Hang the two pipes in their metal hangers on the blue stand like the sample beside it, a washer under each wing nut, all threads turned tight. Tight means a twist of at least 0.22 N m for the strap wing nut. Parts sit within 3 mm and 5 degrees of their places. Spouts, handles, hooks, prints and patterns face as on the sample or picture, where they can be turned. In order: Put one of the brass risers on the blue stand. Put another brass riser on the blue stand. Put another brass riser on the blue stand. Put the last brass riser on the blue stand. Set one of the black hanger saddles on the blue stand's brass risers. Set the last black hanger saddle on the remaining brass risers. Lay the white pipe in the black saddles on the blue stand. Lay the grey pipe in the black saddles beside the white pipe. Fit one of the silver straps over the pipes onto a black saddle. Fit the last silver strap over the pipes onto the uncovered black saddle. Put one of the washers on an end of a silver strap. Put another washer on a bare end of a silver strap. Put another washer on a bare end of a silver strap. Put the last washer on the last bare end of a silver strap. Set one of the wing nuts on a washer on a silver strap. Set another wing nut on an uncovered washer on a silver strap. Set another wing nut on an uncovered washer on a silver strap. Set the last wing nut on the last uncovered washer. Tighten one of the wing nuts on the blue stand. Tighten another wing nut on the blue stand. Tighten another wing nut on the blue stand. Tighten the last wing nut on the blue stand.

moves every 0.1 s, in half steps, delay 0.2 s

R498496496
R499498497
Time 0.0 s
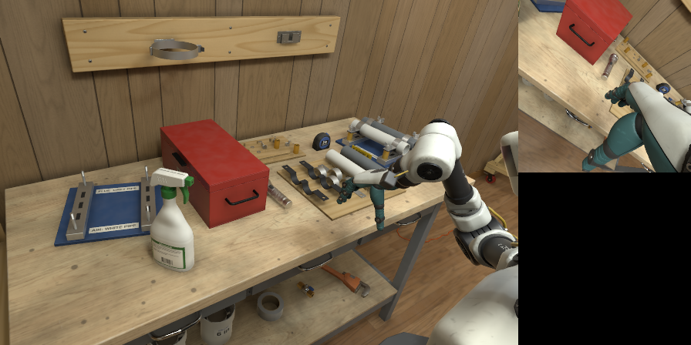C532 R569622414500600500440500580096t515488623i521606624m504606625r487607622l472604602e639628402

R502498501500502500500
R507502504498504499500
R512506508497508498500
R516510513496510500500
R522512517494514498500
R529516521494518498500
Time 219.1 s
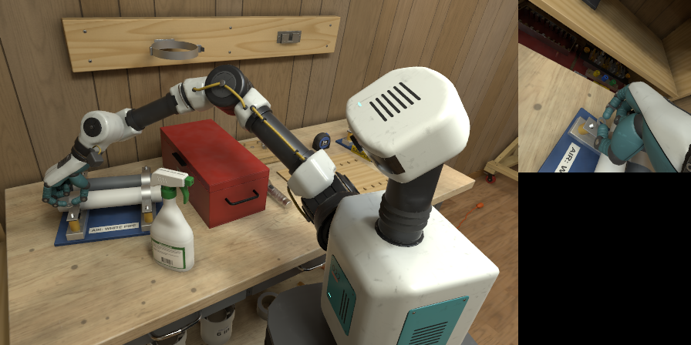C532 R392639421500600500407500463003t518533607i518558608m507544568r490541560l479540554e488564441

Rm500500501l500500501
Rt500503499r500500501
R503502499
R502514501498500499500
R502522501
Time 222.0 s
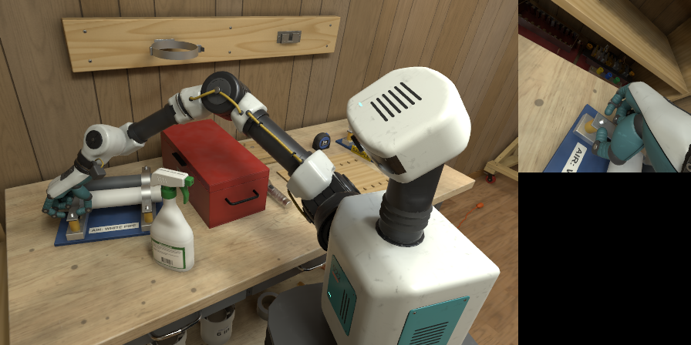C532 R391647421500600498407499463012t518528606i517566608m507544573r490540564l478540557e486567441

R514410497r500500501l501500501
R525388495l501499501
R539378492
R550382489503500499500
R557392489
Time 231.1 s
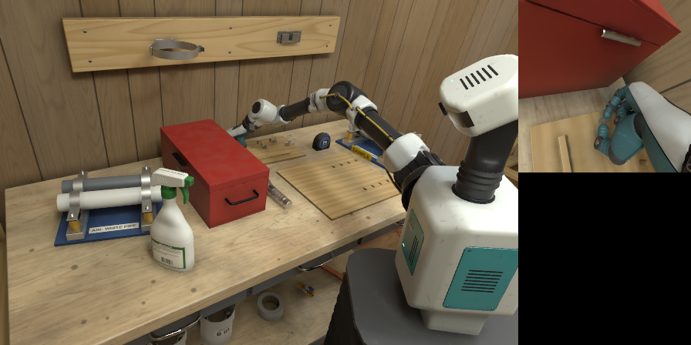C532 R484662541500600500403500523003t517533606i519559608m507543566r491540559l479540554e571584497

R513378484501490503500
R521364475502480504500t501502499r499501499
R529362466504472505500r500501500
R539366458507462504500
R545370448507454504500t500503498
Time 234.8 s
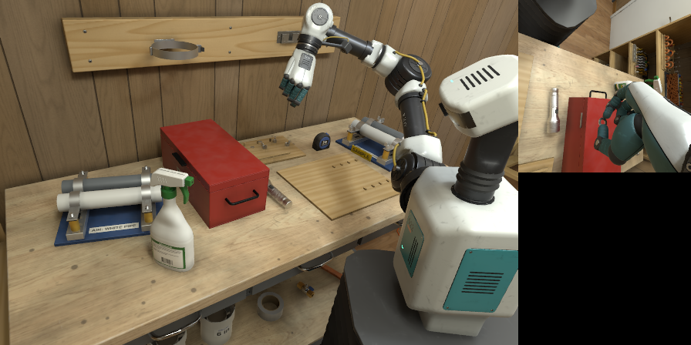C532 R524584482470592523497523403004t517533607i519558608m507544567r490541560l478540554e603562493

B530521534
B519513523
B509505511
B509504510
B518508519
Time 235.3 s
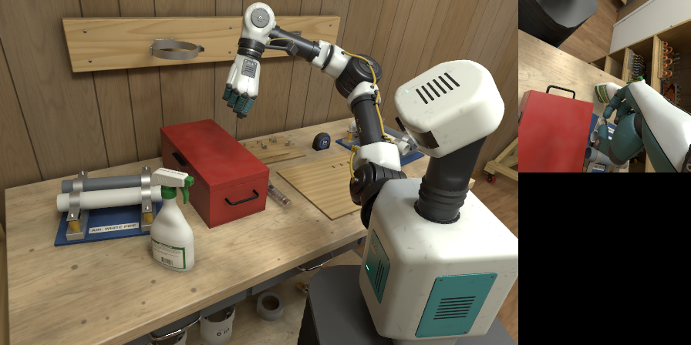C532 R490584458469593520510525404004t517533607i519558608m507544567r490541560l478540554e571562482

B530513531
B538517539
B540518541
B535516537
Rt501502499i500497499r500500501l501500501 B526512528
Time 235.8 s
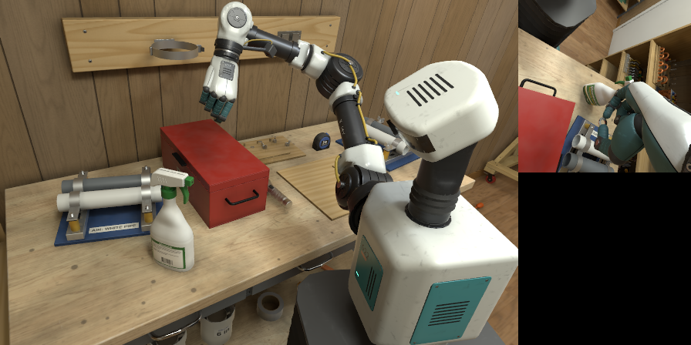C532 R473584445466593517518524405004t517533607i519558608m507544567r490541560l478540554e549561473

B514506515
hold
hold
hold
hold
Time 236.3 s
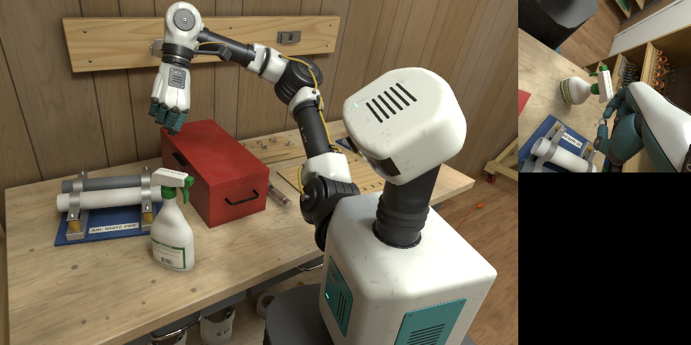C532 R455584428465593514526524407004t518533607i518558608m507544567r490541561l479540555e530563465

hold
hold
hold
hold
hold
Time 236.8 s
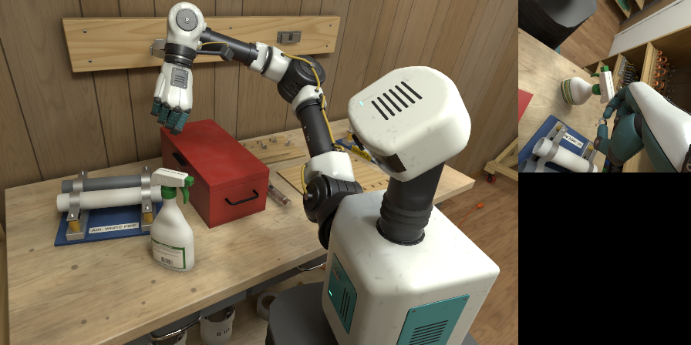C532 R455584428465593514526524407004t518533607i518558608m507544567r490541561l479540555e530562464

hold
R499496497
R494488498500496496500
R486484500501490491500
R472496503503480485500
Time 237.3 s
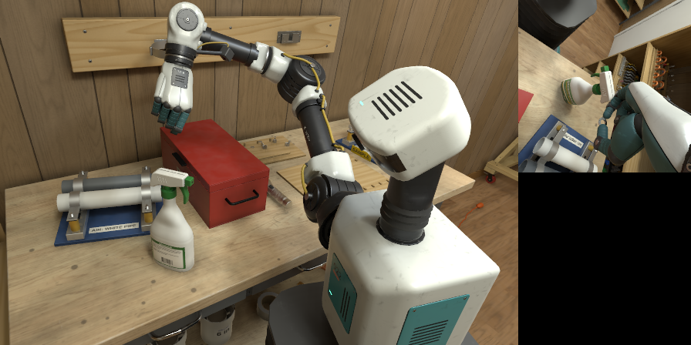C532 R455584429465593514526524406004t518533607i518558608m507544567r490541561l479540555e530562464

R457518503502470478500
R446552506501462472500
R441578507501458469500
R444604506500458471500
R449620505496458473500
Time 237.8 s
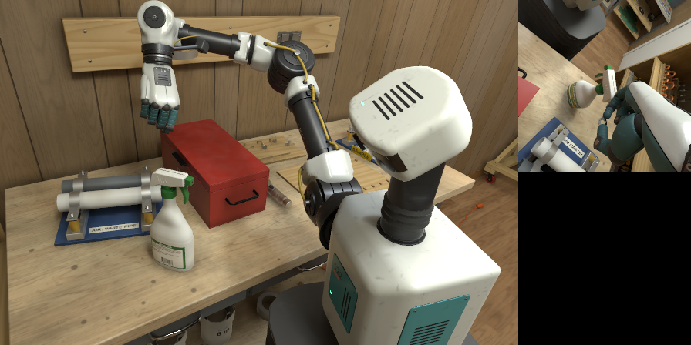C532 R448587430477597509546520413004t518533607i518558608m507544567r490541561l479540555e518552454

R460632503495464478500
R471638500495470482500
R483634501496478488500
R491624499497486493500
R498600499499492497500t500502498
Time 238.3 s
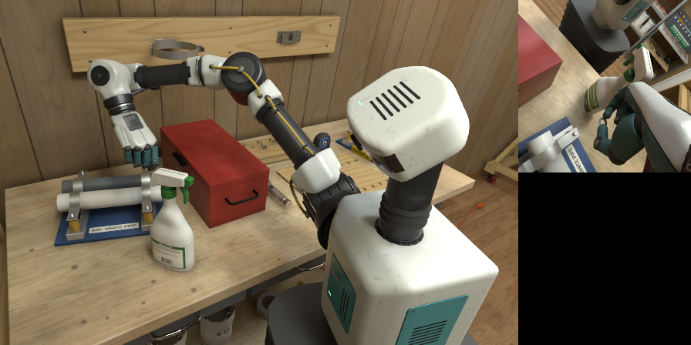C532 R437617431496600502574504433004t518533607i518558608m507544567r490541561l479540555e494559444

R501570498500496500500t500504498i501496498r500500499l500500499
R501538498i501495498m500500499r500501498
Rt500503498i501496498
Rt500502499
Rm500500501r500500501
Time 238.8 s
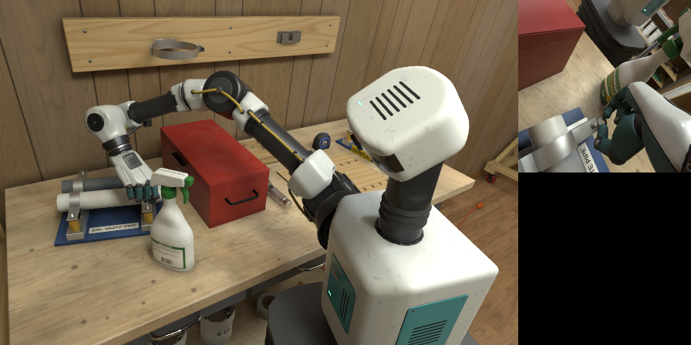C532 R435639431500600500579500438003t518533607i518558608m507544567r490541560l478540554e487568442

R504496498500500500500l500500501
hold
hold
hold
R504496498
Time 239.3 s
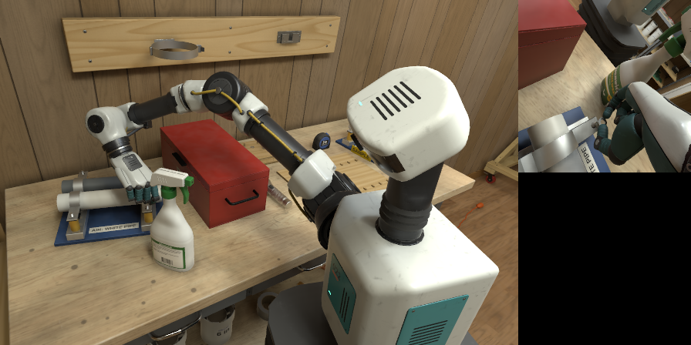C532 R435640431500600500579500438004t518533607i519558608m507544568r490542560l478540555e487568442

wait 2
R506508499499500502500
R506520502
R506524502499500502500
R504520500
R504516498
R504514498
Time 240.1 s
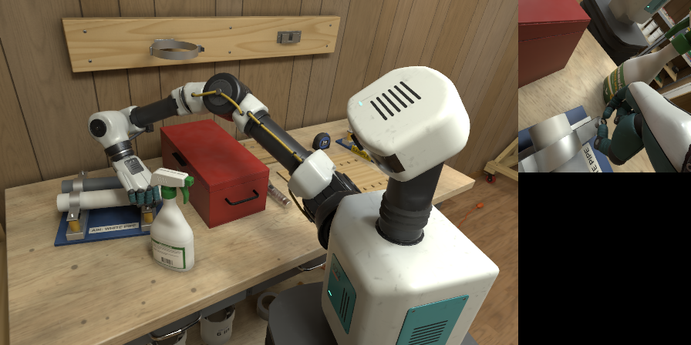C532 R435643432499600499579500438004t518533607i519558608m507544568r490542560l478540555e487569443

R504508498
Rt501503498i500498500
hold
hold
Rt500501499i500499499
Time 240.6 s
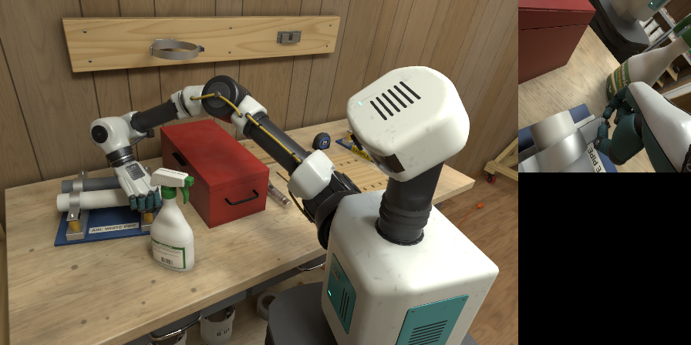C532 R436647431499600499579500438003t518533607i519557607m507544568r490542560l478540555e486570443

Rt500499500i500500499
Rt500497500i500502499
Rt500495501i500504500
Ri499507500m500500502r500499501l500500501
R501498498t499498499i499506500m500499504r500500502l501499502
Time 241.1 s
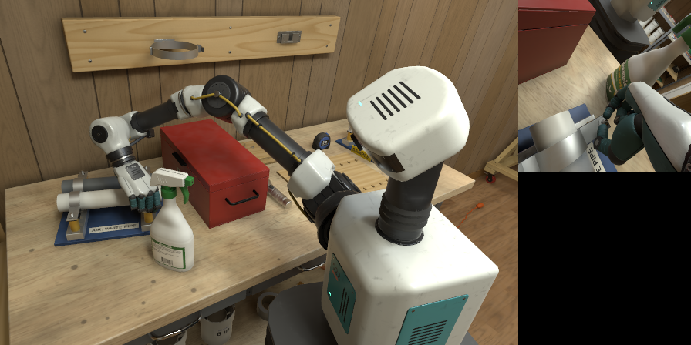C532 R436647431499600499579500438004t518532607i519558607m507544568r490542560l478540555e486570443

Rm500499505r500500502l501499503
Rt500500499r500500502
R504486498t500498500i500502500m499500502r500500502l500500502
R506468499500498500500r500500502l500500502
R508442503501490503500m500500501
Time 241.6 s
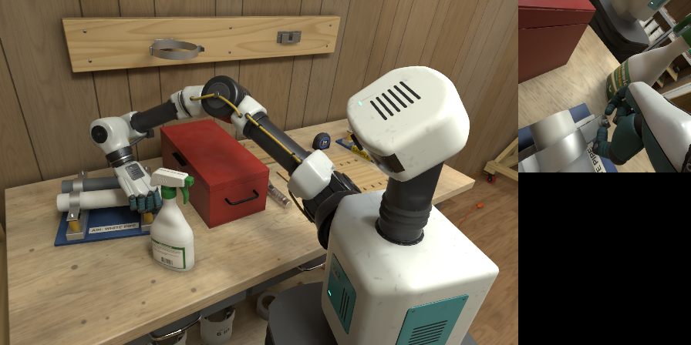C532 R435647431499600499579500438011t517528606i518565607m507543573r490541563l479539558e486570443

R512420508504478505500r500499501
R516414513507466507500r500499501
R520422517509454508500
R522432521511444509500r500499501
R526438526515436510500
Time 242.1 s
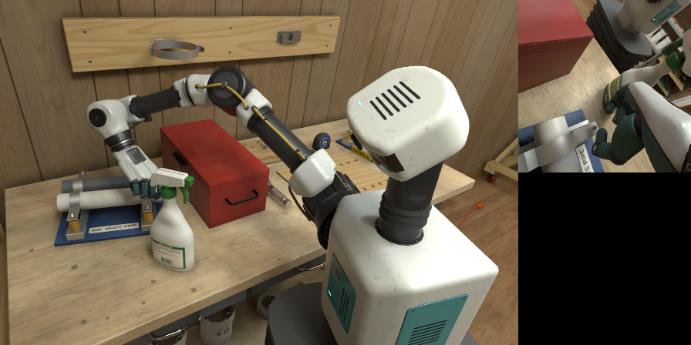C532 R437634433496600501586504449014t517526606i518567607m506543574r490541565l479539559e490564443

R528442527518434509500
R528448527518432509500
R529454528521430509500
R528458530522430507500
R527460529525434506500
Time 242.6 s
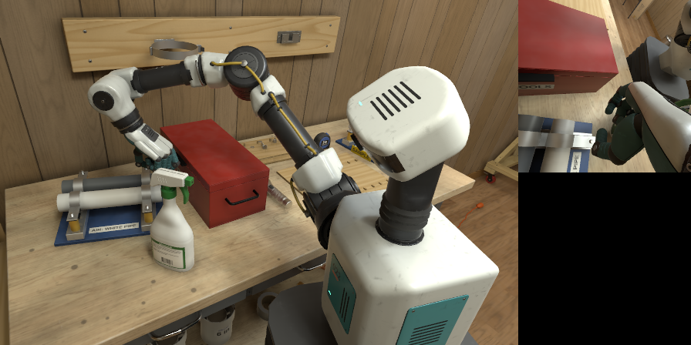C532 R442620440485599508599515499014t517526606i518567607m506543574r490540566l479539559e498553442

R527464529526434505500
R526468526527438503500
R525472523527442503500
R521476519522452502500
R516482513516466501500
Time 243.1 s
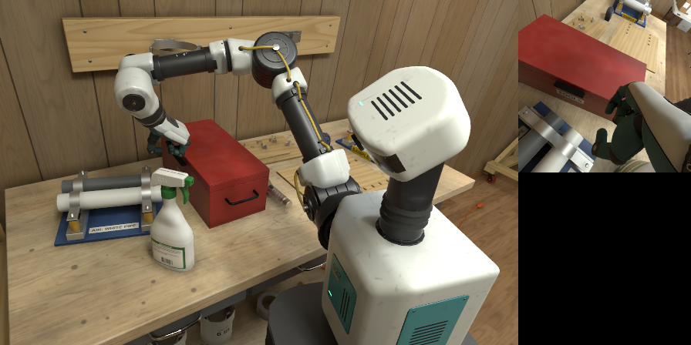C532 R448611447474595515582514555014t517526606i518567607m506543574r490540566l479539559e512546446

R509488508510480499500
hold
R503496499503498499500
R502498497
hold
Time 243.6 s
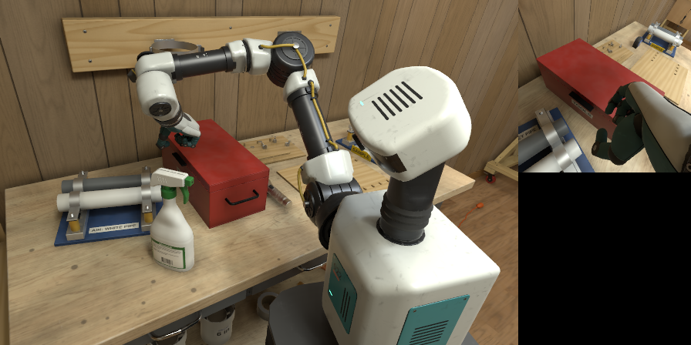C532 R450608451468593519564506576014t517526606i518567607m506543574r490540566l479539559e520547451

hold
B495498495
B488494486
B478489476
B470486468
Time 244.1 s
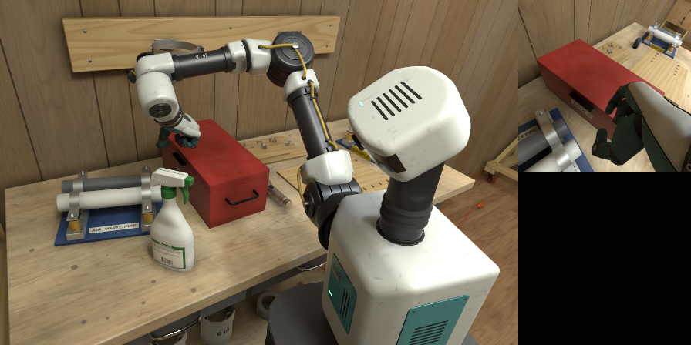C532 R451608451469593520565505576014t517526606i518567607m506543574r490540566l479539559e520547451

B463483461
B458481456
B455480452
B454480451
B456480452
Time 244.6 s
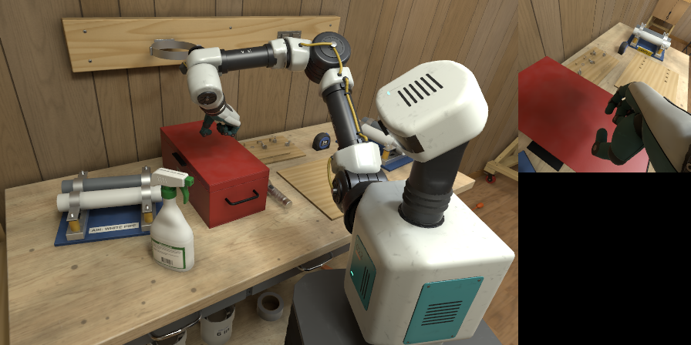C532 R479608476471593523574506567014t517526606i518567607m506543574r490540566l479539559e548547467

B459481456
B464484461
B471487468
B479490477
B488494487
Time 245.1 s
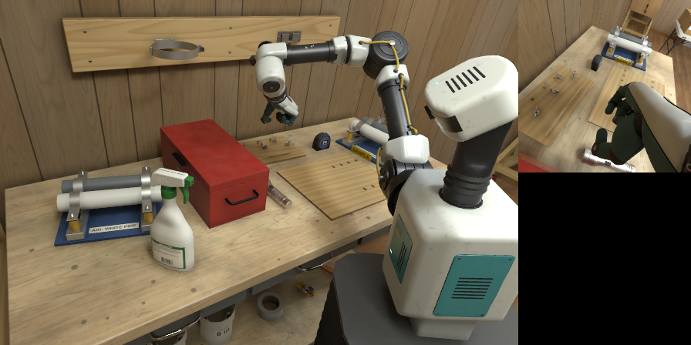C532 R521608503475593528584506554014t517526606i518567607m506543574r490540566l479539559e586546482

hold
hold
hold
hold
hold
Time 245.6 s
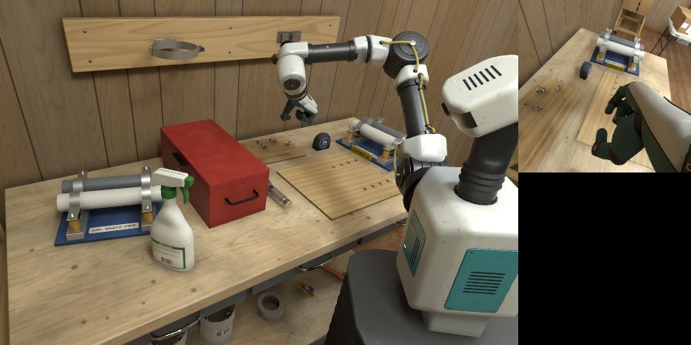C532 R533608508477593529586506550014t517526606i518567607m506543574r490540566l479539559e597546484

hold
hold
hold
hold
R498484506499494497500
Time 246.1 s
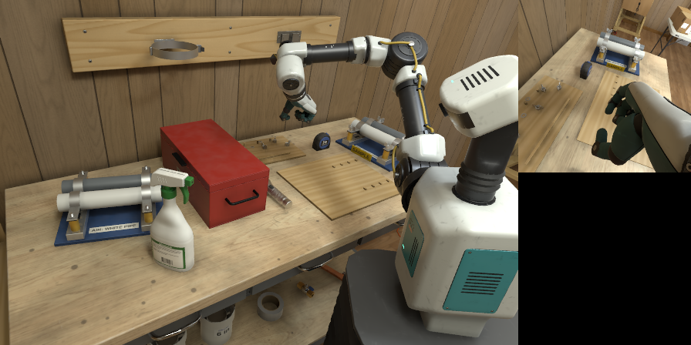C532 R533608508477593529586506550014t517526606i518567607m506543574r490540566l479539559e597547485

R494474520502486494500
R487474542500474488500
R479486562502460482500
R471502586501444477500
R466516602500434474500
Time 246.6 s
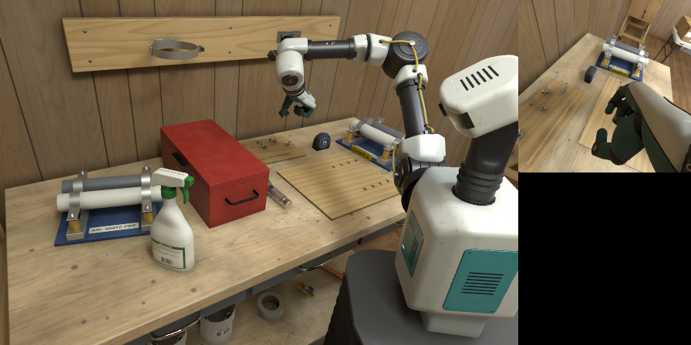C532 R531605512478594527582502558014t517526606i518567607m506543574r490540566l479539559e598546484

R463530609500428474500
R465538610499428476500
R463548609498426477500
R463556609495426478500
R464570608493426481500
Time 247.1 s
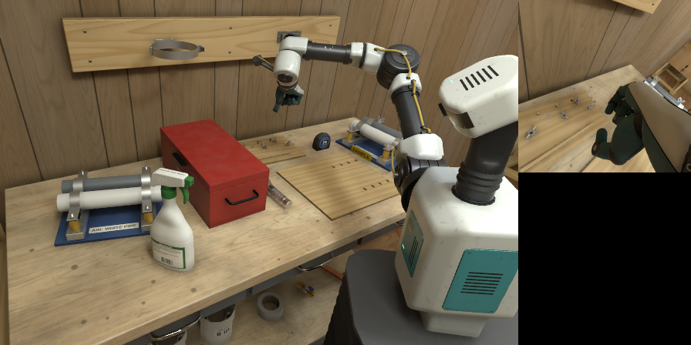C532 R524610536486598516541491591014t517526606i518567607m506543574r490540566l479539559e598557492

R463580605494426484500
R470582590493436488500
R475580576495448492500
R480580561496458495500
R483590549497466498500
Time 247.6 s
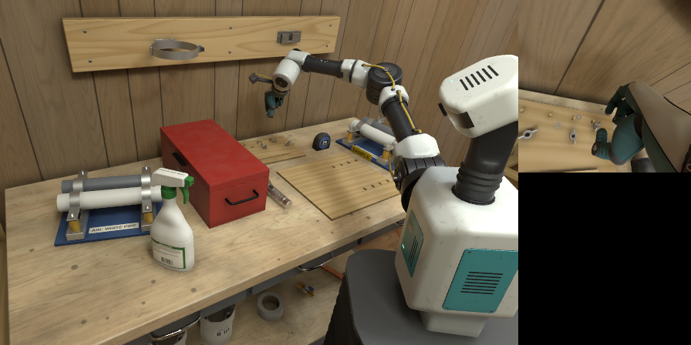C532 R515627561497600504481496598014t517526606i518567607m506543574r490540566l479539559e593571498

R490590538497474498500
R495574523498484499500
R498550511
R501524498501498503500
R503506495
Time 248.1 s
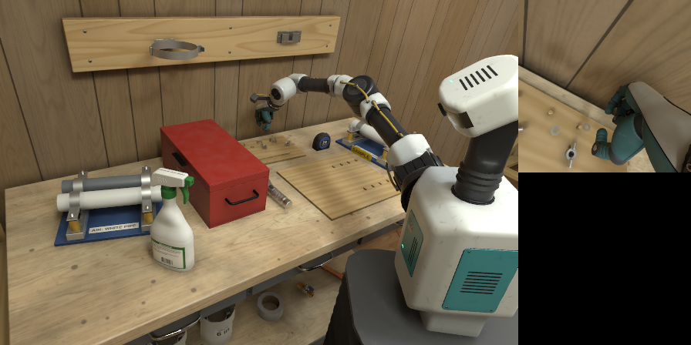C532 R512648573501600500456501590014t517526606i518567607m506543574r490540566l479539559e582581500

hold
hold
hold
hold
hold
R504494493
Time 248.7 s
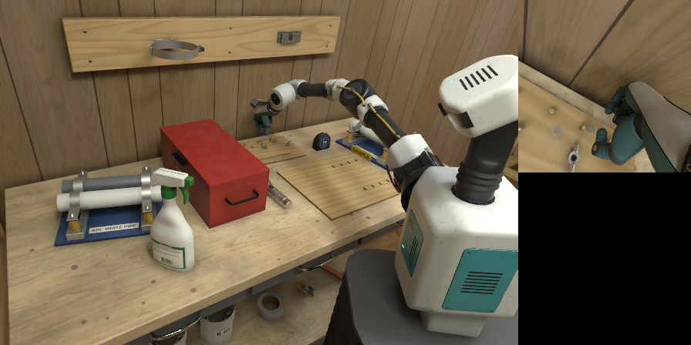C532 R511652573500600500455500589014t517526606i518567607m506543574r490540566l479539559e581583500

hold
hold
R504496493
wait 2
R505506496
R508520495
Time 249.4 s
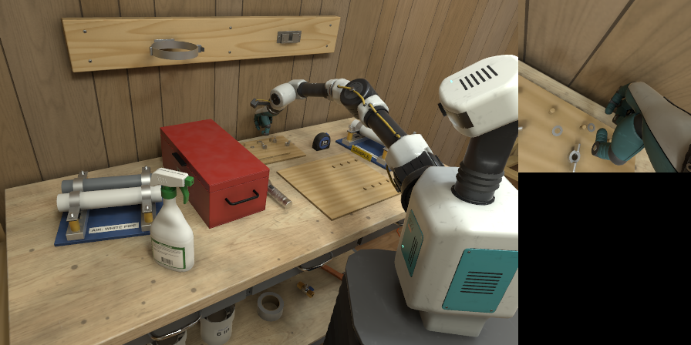C532 R512652573500600500455500589014t517526606i518567607m506543574r490540566l479539559e581583500

R508534495
R506542494
R503540495
R503532495
R503516495
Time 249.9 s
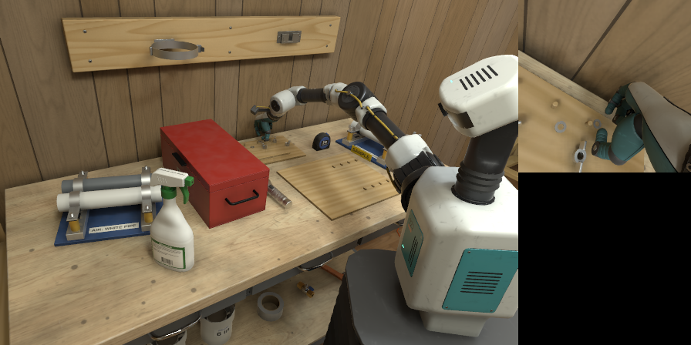C532 R512660573500600500455500589014t517526606i518567607m506543574r490540566l479539559e580585500

hold
hold
Rt500502500i500499501
Rt500505500i500496501
hold
Ri500495500
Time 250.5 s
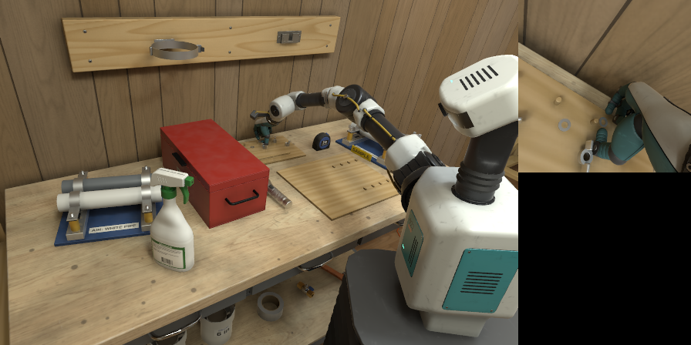C532 R512663573500600500455500589013t517527606i518567607m506543574r490540566l479539559e579587500

Rt500502500i500495500
Ri500495500
Rt500497500i500495500
Ri500495500
Ri500495500
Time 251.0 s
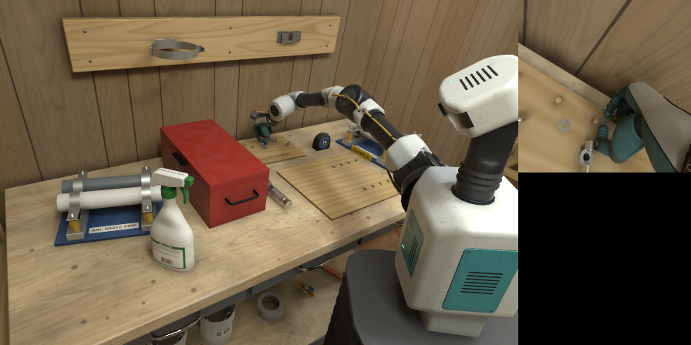C532 R512663573500600500455500589005t517532606i518560608m507543574r490540566l479539559e579587500

Ri500495500
Ri500495500
Ri500495500
Rt500502499i500499499
Rt501505499i501497498m500500498r500501498l500500498
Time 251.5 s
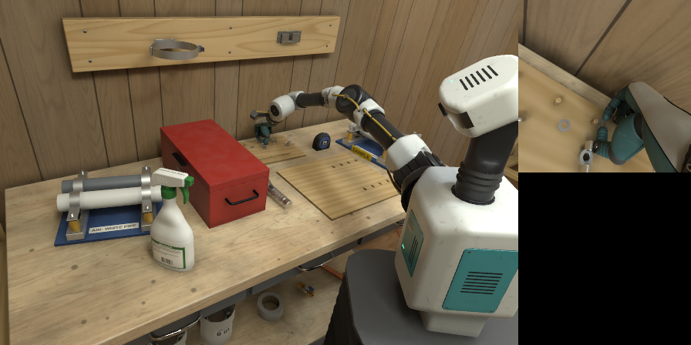C532 R512663573500600500455500589005t517528606i519554608m507543574r490540566l479539559e579587500

Rm500500497r500500497
Rm500500497r500500497l501500497
Rt500502498m500500497r500500497
Rm500500497r500500497l501501498
Rm500500497r500500497l500500498
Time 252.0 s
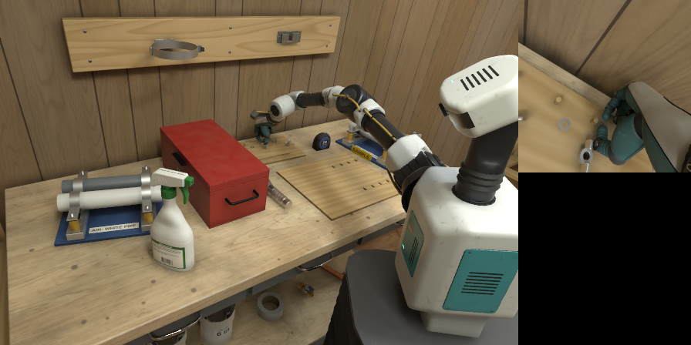C532 R512663573500600500455500589003t518531607i519556608m507543571r490540563l479539557e579587500

hold
R503496495m500500497r500501498l500500498
R503488495
R503472495
R503446492m500501499r499501499l500501499
R501420487
R500396471502498501500
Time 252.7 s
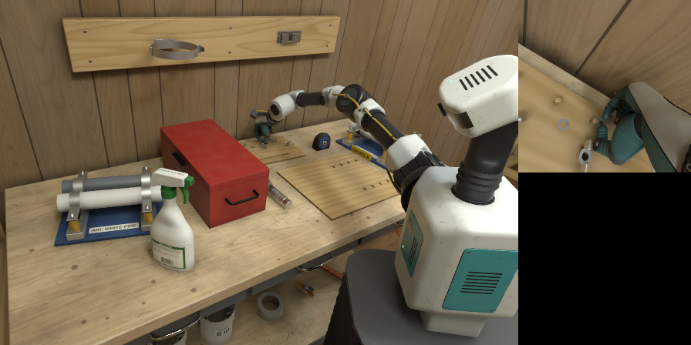C532 R512662573500600500455500589004t518531607i519556608m507543565r491541559l479540553e580587500

R498384456
R492380438500496500500
R492386424498496499500
R488394411498494499500
R486402403
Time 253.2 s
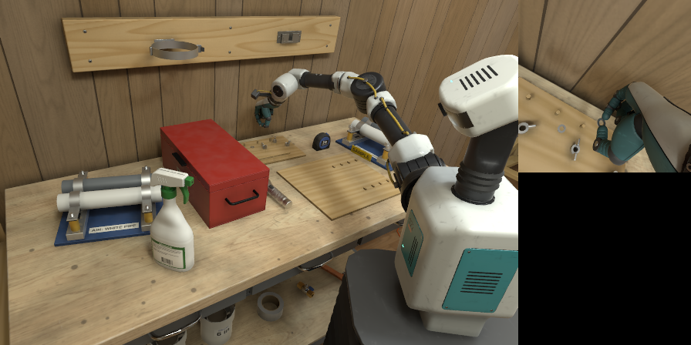C532 R511639567499600501454499589004t518531607i519556608m507544565r490542558l479541553e588576500

R484410395500494500500
R486420393500494500500
R487430399498494499500
R486442410498494499500
R489458431
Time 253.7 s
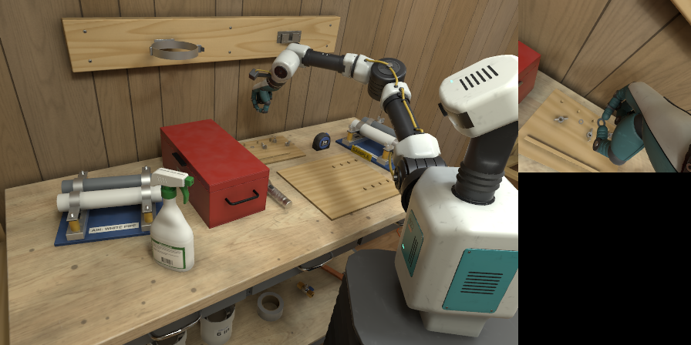C532 R507616544499600501450499586004t518531607i519556608m507544565r490542558l479541553e596565496

R494474453
R499486476
hold
hold
hold
